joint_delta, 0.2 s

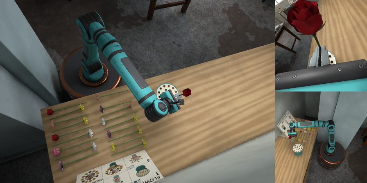R joints -6 8 88 60 88 98, 712 263 1094, -11 86 -49, 98 0 -22, 4. Base. Camera 832 -184 1968, -26 28 -92, 51 85 11

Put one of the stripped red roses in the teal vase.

R499495538501482473502 B500500500
